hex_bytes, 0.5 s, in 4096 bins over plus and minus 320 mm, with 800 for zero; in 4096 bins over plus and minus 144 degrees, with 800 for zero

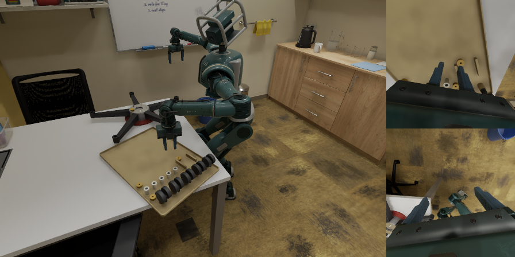R -137 501 1717, -1 100 0, 76 1 66, 110. L -115 644 800, -1 100 1, 98 0 21, 33. Base. Camera 733, 0 56 83, 100 1 0

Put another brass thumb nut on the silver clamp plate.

8008008008008008000005768F48CF806805685B29800800800
